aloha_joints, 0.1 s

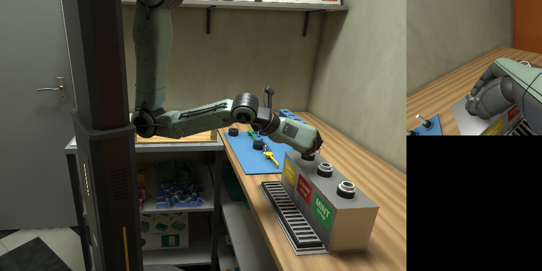R joints 59 -13 125 28 -59 32, 432 -312 182, 74 17 -65, 23 -97 1, 5, tips 20 40 149, 21 74 150, 8 54 75, -14 52 67. Torso joints 771. Base. Camera -309 -800 533, 53 77 -37, 83 -56 3
[1.031, -0.233, 2.190, 0.483, -1.030, 0.566, 0.05, 0.020, 0.040, 0.149, 0.021, 0.074, 0.150, 0.008, 0.054, 0.075, -0.014, 0.052, 0.067, 0.771, 0.000, 0.000, 0.000]

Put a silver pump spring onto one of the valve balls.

[1.031, -0.234, 2.190, 0.483, -1.028, 0.564, 0.00, 0.020, 0.044, 0.148, 0.022, 0.070, 0.149, 0.008, 0.054, 0.075, -0.013, 0.052, 0.067, 0.771, 0.000, 0.000, 0.000]
